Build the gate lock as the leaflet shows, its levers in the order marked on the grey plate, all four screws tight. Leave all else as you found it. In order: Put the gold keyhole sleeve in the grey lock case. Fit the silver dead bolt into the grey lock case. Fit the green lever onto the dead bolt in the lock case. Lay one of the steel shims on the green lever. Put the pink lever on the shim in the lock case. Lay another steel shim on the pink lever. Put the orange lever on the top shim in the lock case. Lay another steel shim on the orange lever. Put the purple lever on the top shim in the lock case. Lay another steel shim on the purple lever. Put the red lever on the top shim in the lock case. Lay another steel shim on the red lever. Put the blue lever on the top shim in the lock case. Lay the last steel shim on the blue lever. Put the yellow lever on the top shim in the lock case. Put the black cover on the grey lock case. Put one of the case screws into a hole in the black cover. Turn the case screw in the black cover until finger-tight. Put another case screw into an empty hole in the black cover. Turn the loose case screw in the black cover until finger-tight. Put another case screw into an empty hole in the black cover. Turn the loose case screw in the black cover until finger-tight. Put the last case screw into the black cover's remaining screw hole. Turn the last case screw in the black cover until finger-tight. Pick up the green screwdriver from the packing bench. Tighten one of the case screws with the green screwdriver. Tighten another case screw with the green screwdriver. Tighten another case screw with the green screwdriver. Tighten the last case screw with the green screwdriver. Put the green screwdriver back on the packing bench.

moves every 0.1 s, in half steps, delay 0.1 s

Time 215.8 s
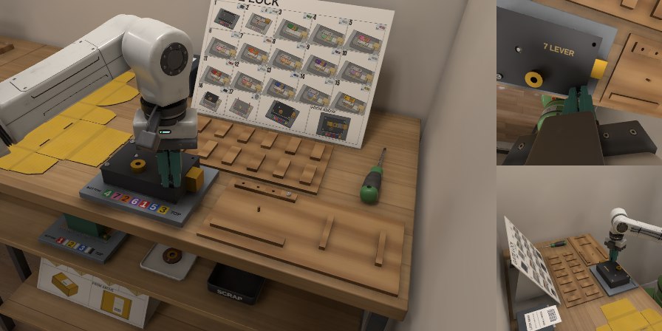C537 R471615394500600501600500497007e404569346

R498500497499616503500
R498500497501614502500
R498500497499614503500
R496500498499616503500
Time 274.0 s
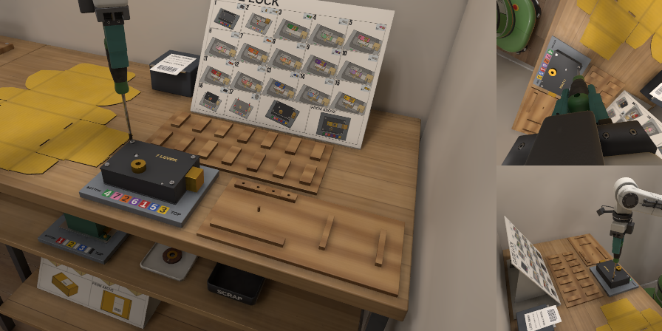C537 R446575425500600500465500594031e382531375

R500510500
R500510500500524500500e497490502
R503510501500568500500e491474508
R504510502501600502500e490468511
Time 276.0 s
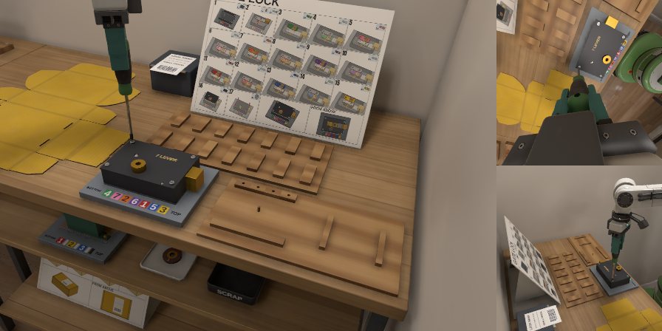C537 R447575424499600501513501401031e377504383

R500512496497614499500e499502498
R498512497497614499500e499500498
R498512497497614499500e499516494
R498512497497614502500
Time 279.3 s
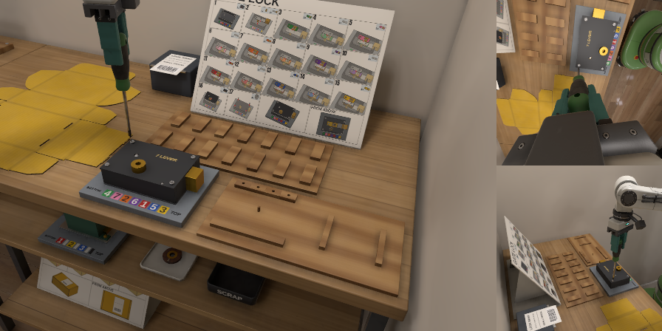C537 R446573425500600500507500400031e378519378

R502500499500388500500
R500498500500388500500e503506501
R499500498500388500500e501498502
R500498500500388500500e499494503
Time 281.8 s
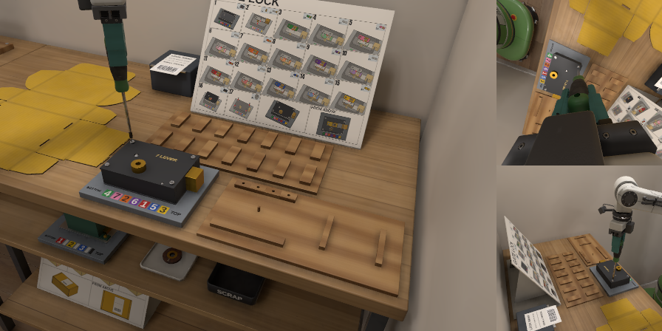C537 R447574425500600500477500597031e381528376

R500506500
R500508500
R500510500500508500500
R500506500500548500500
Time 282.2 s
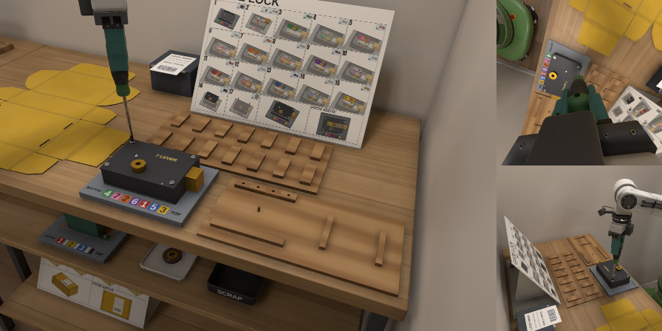C537 R447576425500600500479500598031e381529376

R501506502500590500500e491470508
R503506501500614500500
R503506501500620500500
R503506498500620500500e494464513
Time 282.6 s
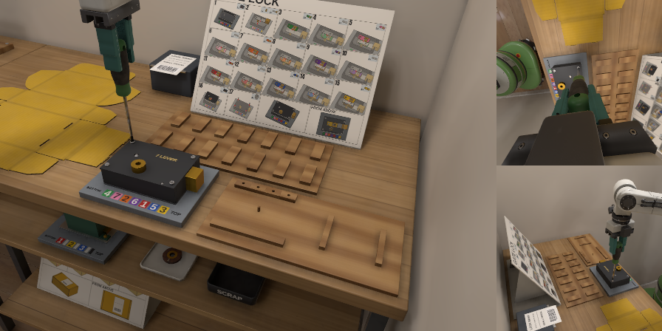C537 R447576425500600500540500591031e380524377

R503506498500620500500
R503506498500620500500
R503506498500620500500e497468511
R501506497500620500500
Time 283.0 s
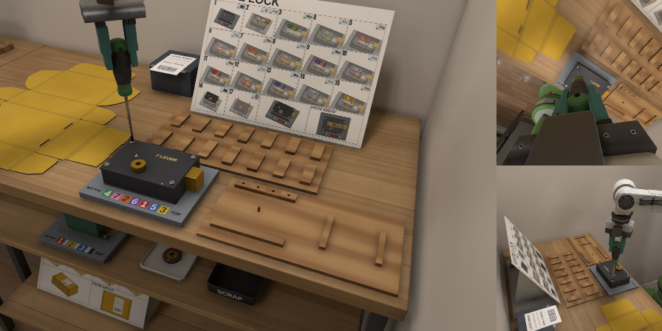C537 R447576425500600500596500529031e378517380

R501506497500622500500
R501506497500622500500e498470508
R501506497501618502500
R501506497501592502500
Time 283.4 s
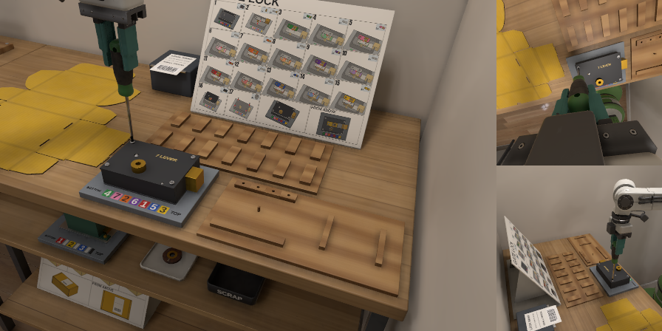C537 R448576425501600500585499448031e377510381

R501506497500564500500
R499506498500548500500
R499506498500546500500e499488503
R501506497501546502500
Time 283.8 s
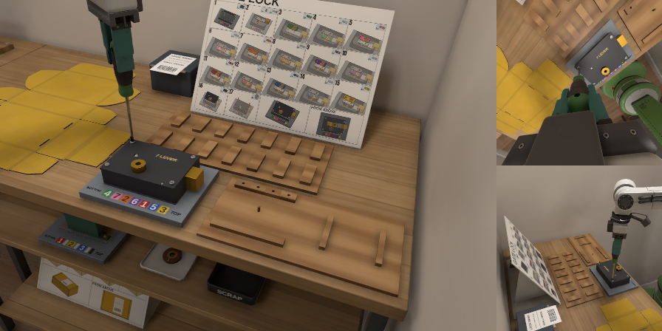C537 R447576424501600500556500417031e377507382

R501506497501546502500
R500506500500546500500
R500506500500546500500
R500506500501546502500
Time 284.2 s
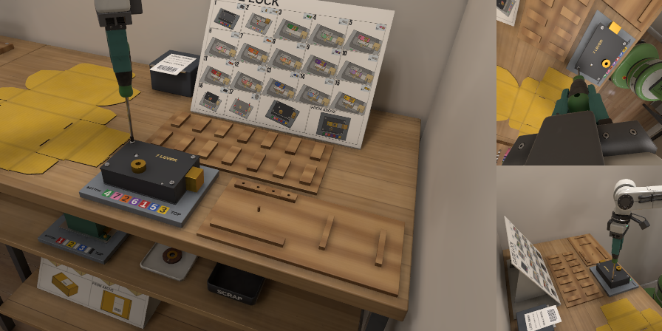C537 R447576424501600500531500405031e377505382

R501506497501548502500e500518496
R500500500500492500500e500500500
hold
hold
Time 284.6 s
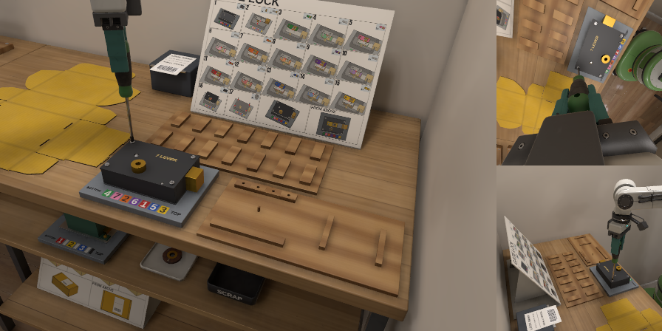C537 R447576424500600500524500403031e377504383

hold
hold
R500492500e498506497
R500486500e497508495
R500480500e498504497
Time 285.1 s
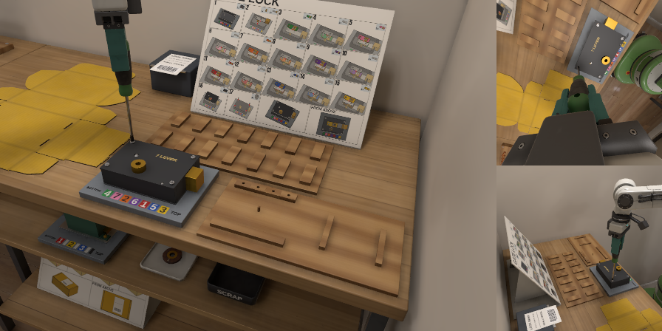C537 R447575424500600500524500403031e377505382

R499476498500498500500
R497476492500492500500
R493478485500484500500
R491486477500474500500
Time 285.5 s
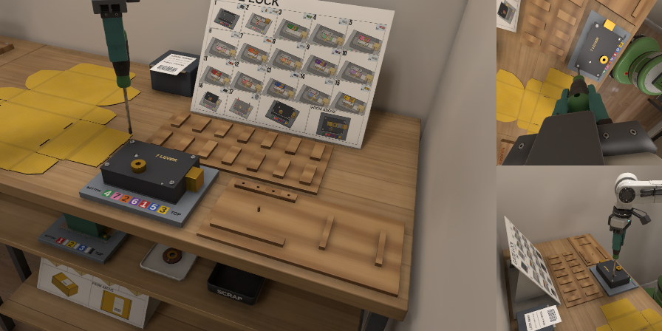C537 R447571423500600500528500404031e376504382

R489494471500468500500
R488500470500466500500
R488500470500464500500
R488498470498464501500
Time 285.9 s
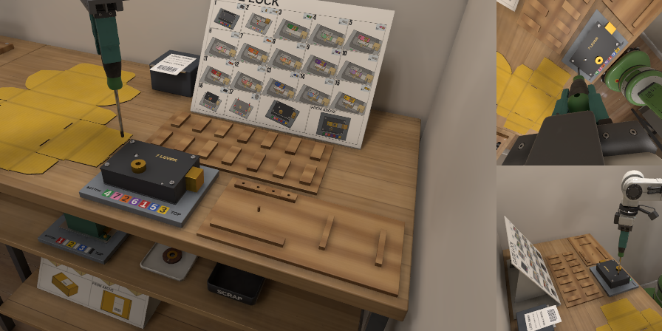C537 R445570418500600500549500413031e373505377

R486498469498464501500e485502476
R486500469500466500500e483500473
R487500468500466500500
R488502470500464500500
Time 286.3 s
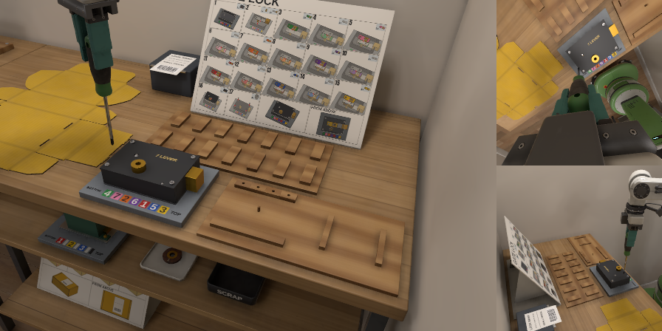C537 R441570410500600500573500431031e369506370

R489504471499466498500
R492514479499478498500
R495522489500482500500
R498518497498450501500
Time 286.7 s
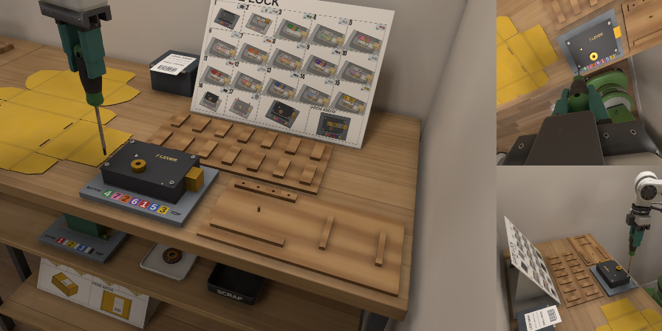C537 R440572406501600500583499445031e367509366

R500506500498412501500e504528495
R500500500500392500500
R502498499500388500500
R500498500500388500500
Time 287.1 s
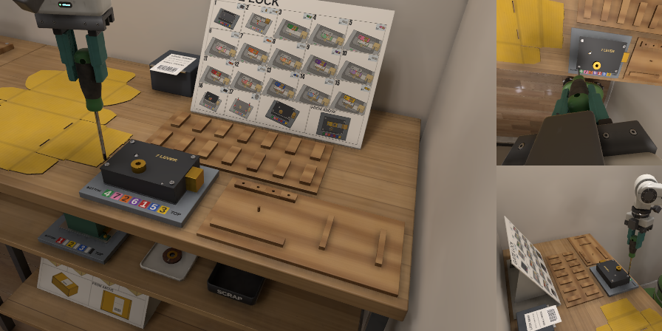C537 R440573406501600500600499505031e368515364

R500498500500388500500e511536491
R500500500500386500500
R500500500498386501500e507522496
R502500499498388501500e498492504
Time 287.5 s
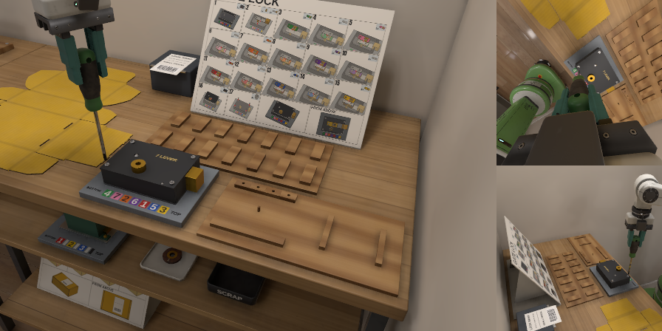C537 R440574406501600500564499577031e370524362

R500498500500388500500e499494503
R500498500500388500500
R502500499500394500500e513538490
R500498500500432500500
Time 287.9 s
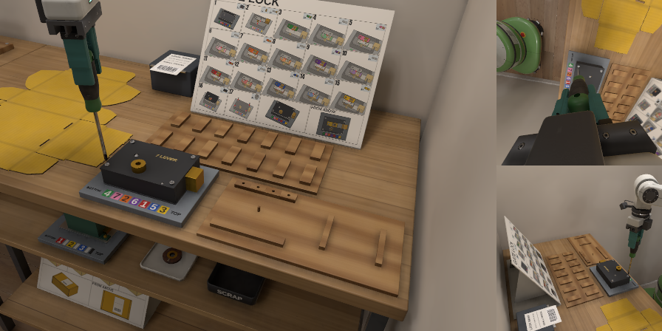C537 R440573406501600500488500599031e371526361

hold
R500500500500496500500
hold
hold
R499504498
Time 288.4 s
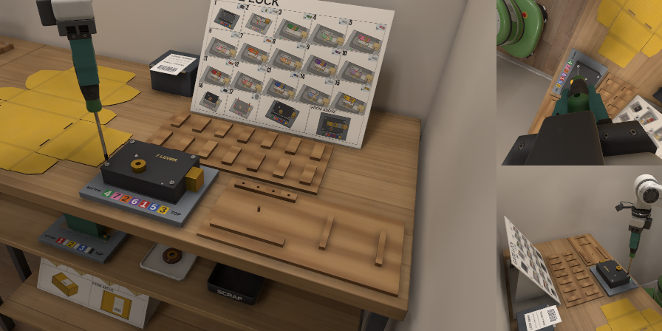C537 R440574406501600500468500595031e372529360

R499508498
R499508498
R499506498
R500508500
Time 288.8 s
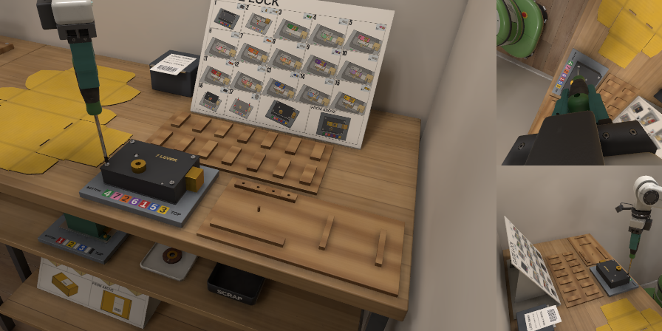C537 R440575406501600500468500595031e372530360

R500510500500506500500
R500508500500544500500
R502506499500586500500e487462513
R503506501500610500500
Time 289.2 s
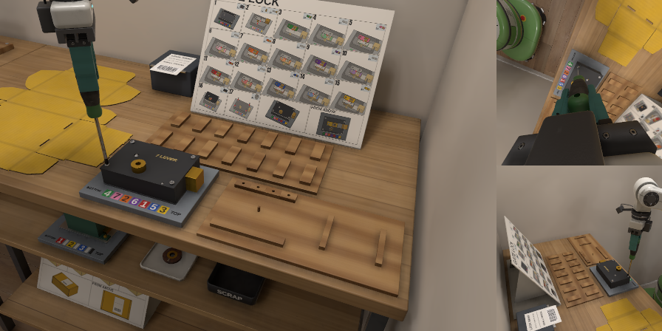C537 R439576406501600500489500599031e371526360

R503506501500614500500
R503506501500614500500e494460518
R503506498500614500500
R503506498500614500500e493458516
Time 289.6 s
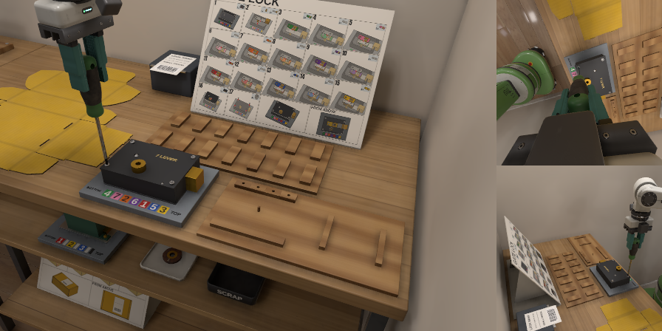C537 R440576406501600500556500583031e369519363

R503506498500614500500
R502506499500614500500
R501506497500614500500e499462514
R501506497500614500500
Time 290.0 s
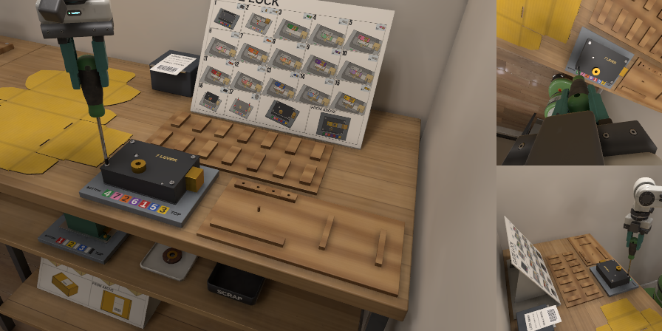C537 R440576406500600500599500515031e368511366

R501506497500614500500
R501506497500614500500e504468514
R501506497500612500500
R501506497501612502500
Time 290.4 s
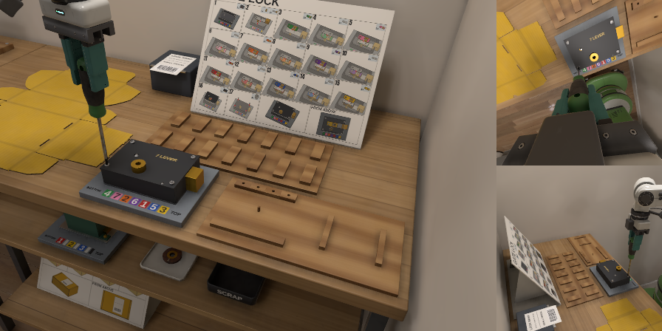C537 R440576405500600500571500430031e368501369

R501506497501614502500e502498503
R499506498500614500500
R497506499500614500500e500508496
R497506499500614500500e499512494
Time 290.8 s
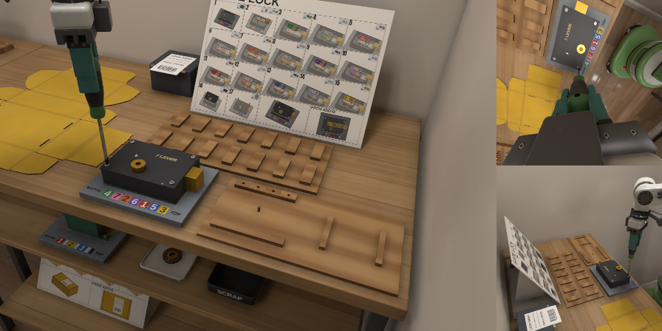C537 R440576405500600500508500400031e368500369

R497506499500616500500
R497506499500616500500e502504499
R500506500501616502500e499508498
R500506500501618502500
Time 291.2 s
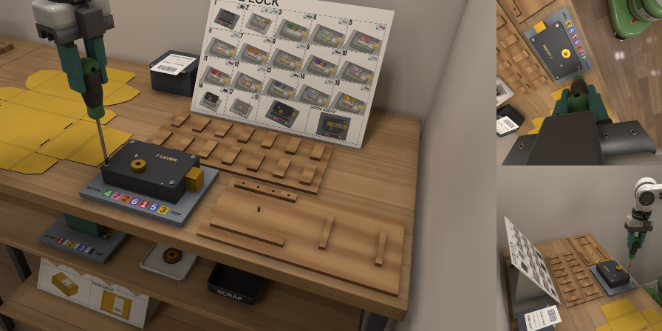C537 R440576405500600500426501432031e367501368

R498506501500614500500e501496502
R498506501500588500500e503514498
R500506500500562500500
R500506500500548500500
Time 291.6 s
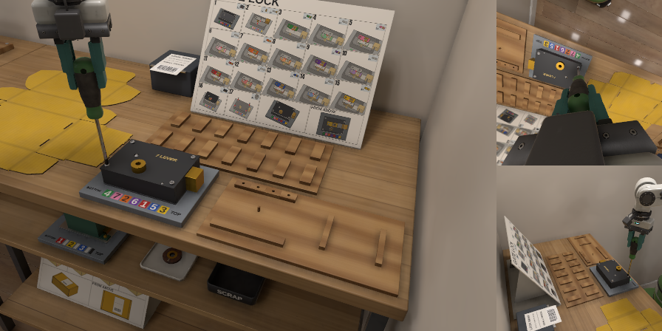C537 R439576405501600500400501492031e367501368

R500506500500544500500
R500506500501546502500
R500506500501546502500
R500506500500546500500
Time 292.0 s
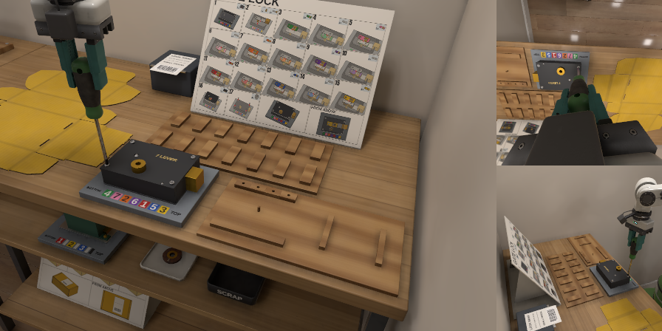C537 R439576405501600500402501520031e367499368

R500500500500486500500
hold
hold
hold
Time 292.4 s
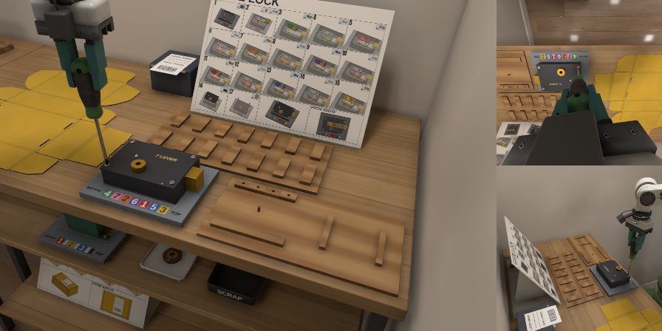C537 R439576405501600500401501517031e367500368

hold
R500492500
R500486500
R500480500
R504476500
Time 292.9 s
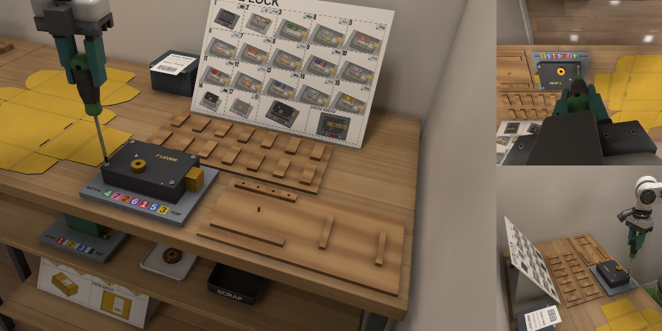C537 R439574405501600501401501517031e367498368

R514476501500492500500e505504509
R528478507500484500500e513530518
R546488509500474500500e525536536
R558496511500468500500
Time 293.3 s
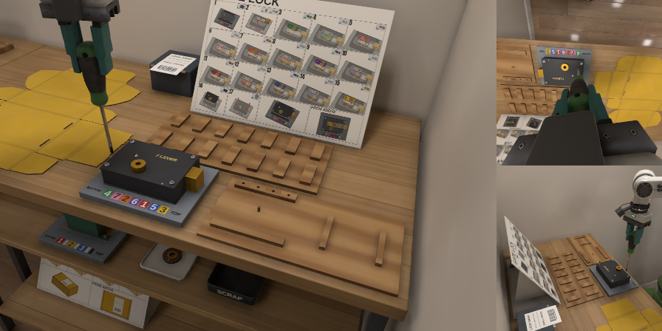C537 R445570406501600501400501506031e370502372

R564500512500466500500
R565498514500464500500
R565500514500464500500
R565500514500464500500
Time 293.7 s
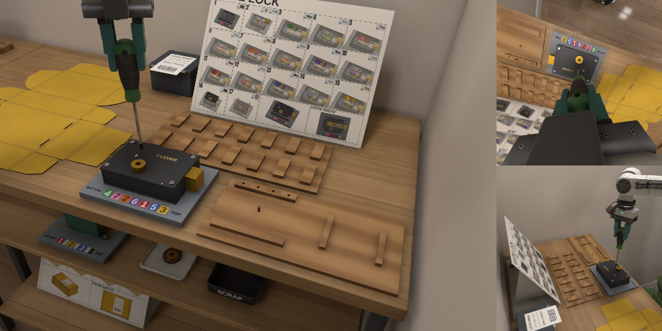C537 R457570409500600501401501483031e377505382

R564500512500464500500
R567498513500464500500e557500554
R565500514500464500500e559490553
R560504513500466500500e555502544
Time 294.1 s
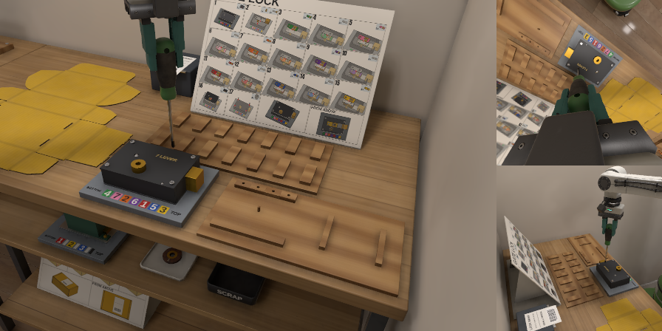C537 R471570412500600500409500458031e388508393

R540514508500478500500
R520522502500482500500
R506516501500450500500
R502506499502412499500
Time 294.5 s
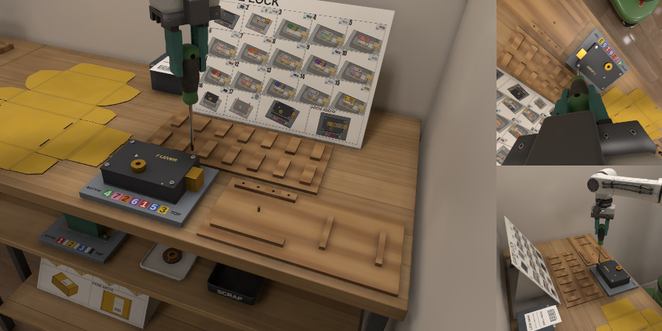C537 R478573413500600500424500435031e397511399

R500500500500392500500
R499500498500388500500e502528492
R500498500500388500500
R500498500500388500500
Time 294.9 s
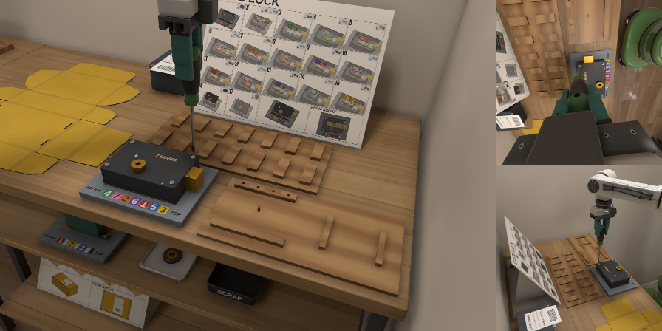C537 R478573413500600500494500400031e397518397

R500500500500388500500
R499500498500388500500e505530490
R500498500500388500500e503516493
R500498500500388500500e499492503
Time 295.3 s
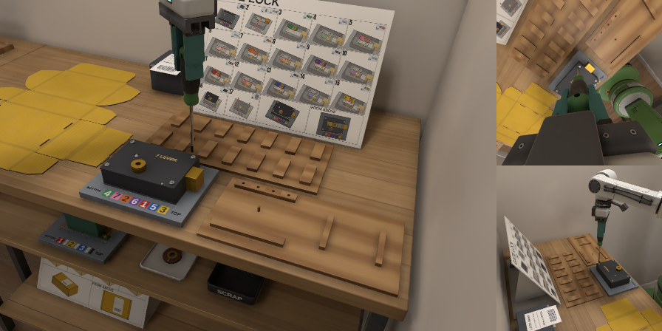C537 R478573413500600500561500421031e398524395

R500500500500388500500e499494503
R499500498500388500500e498496501
R501498497500388500500e500500500
R500498500500388500500e502504499
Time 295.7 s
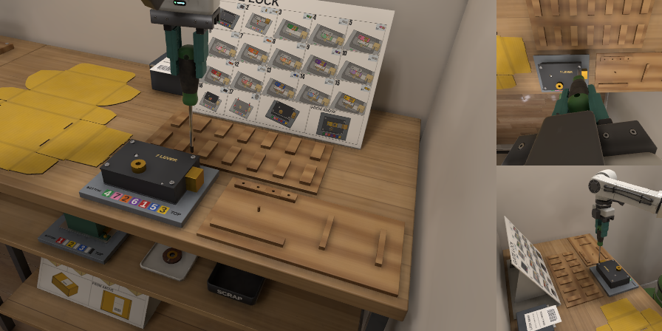C537 R478574413500600500600500491031e398523396

R500498500500388500500e500500500
R500500500500388500500e501506497
R500500500500388500500e498496501
R500500500500388500500e500502500
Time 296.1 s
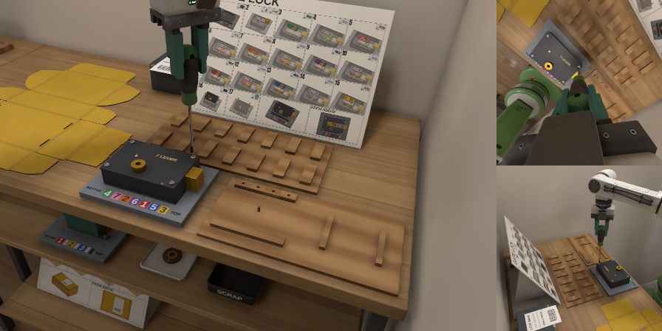C537 R478574413500600500568500574031e398524395

R500498500500388500500
R501498497500394500500e507532489
R502498499502432499500
hold
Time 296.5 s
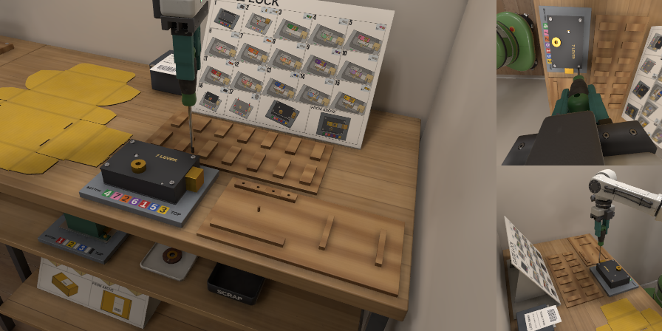C537 R478573413500600500505500600031e399528394

R500500500500496500500
hold
hold
R497504499
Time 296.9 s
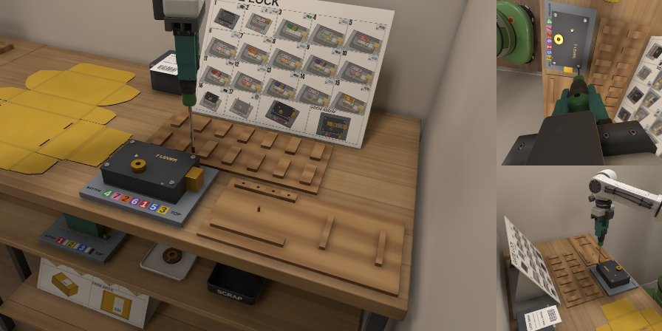C537 R478574413500600500503500600031e399528394

R497508499
R498508501
R500506500
R500508500
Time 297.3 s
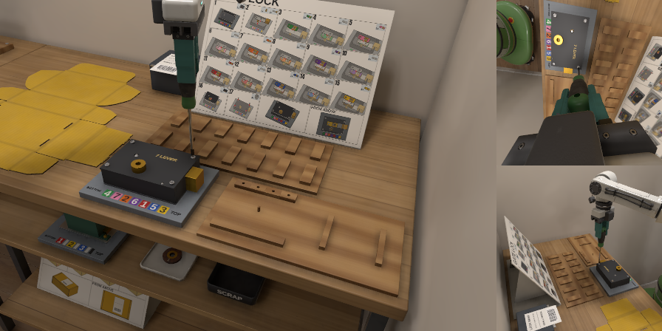C537 R478575413500600500503500600031e399529393

R500510500500508500500
R500508500500544500500
R500508500501586502500e494468513
R502508499501608502500e494458518
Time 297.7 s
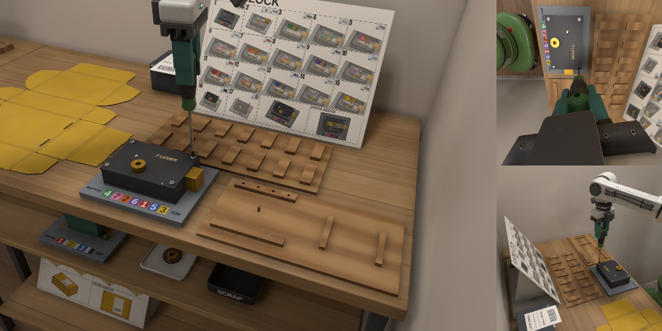C537 R478576413501600500524500597031e398528393

R502508499501614502500e496460517
R502508499501614502500e498464515
R501508497501614502500e497464514
R499508498501614502500e498466513
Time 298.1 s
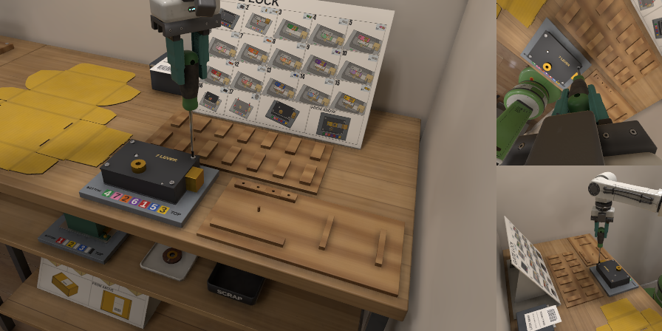C537 R478576413500600500592500540031e397518397

R499508498501614502500e500468512
R499508498501614502500e502468511
R499508498501614502500e505468511
R499508498501614502500e504472510
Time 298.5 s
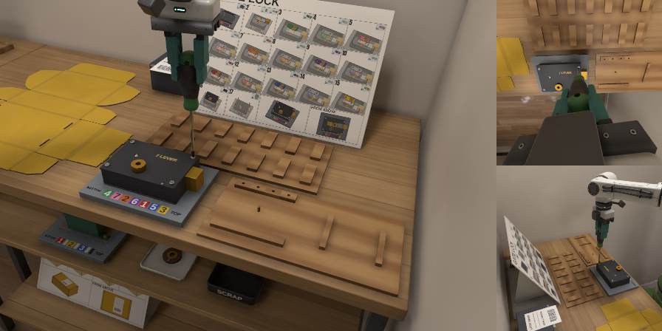C537 R478576413501600500595499469031e397512399

R499506498499612503500e505472511
R499506498501612502500
R497506499501614502500e505472509
R497506499501614502500
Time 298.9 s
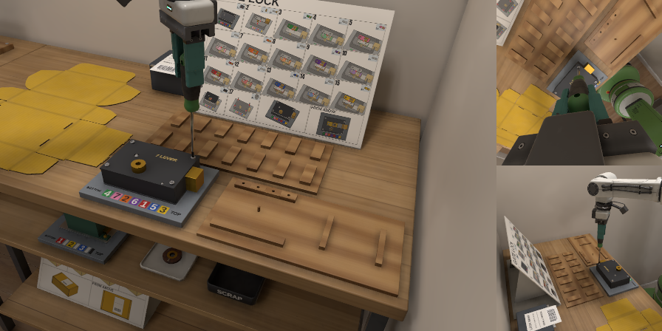C537 R478576413500600500543500410031e397506401

R497506499501614502500e499506498
R497506499501614502500
R497506499501614502500
R497506499501614502500e500502500
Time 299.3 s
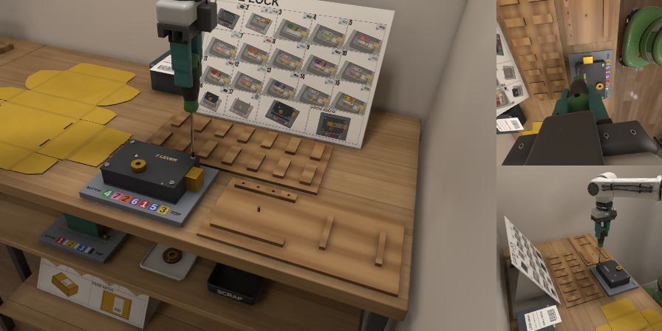C537 R478576413500600500454500411031e397504401

R498506501501614502500
R497506502501614502500
R497506502501616502500e501512497
R498506501501618502500
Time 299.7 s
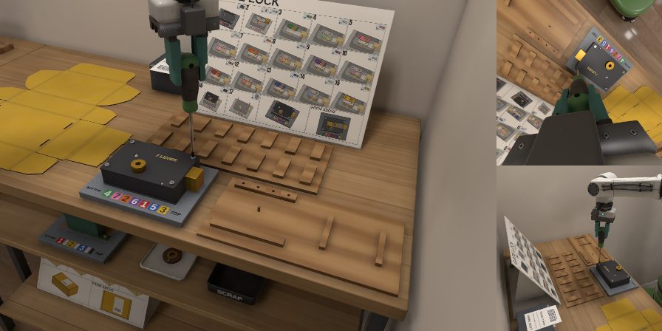C537 R478576413500600500404500472031e397504401

R498506501501612502500
R498506501501588502500
R498506501501562502500
R500506500501548502500e503508501
